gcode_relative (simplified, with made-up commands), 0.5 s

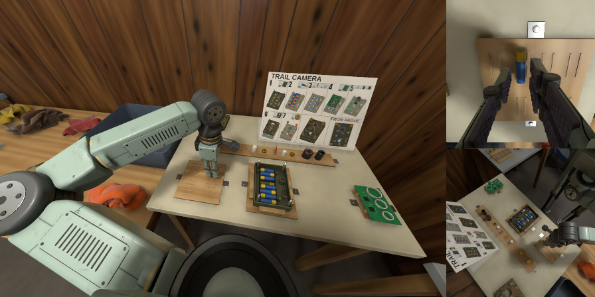R 550 96 55, 0 0 -100, -100 2 0, 24. Base. Camera 236 12 489, 69 10 -71, 15 -99 0

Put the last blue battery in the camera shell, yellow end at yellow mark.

G91 G1 X-1.1 Y0.0 Z-16.5
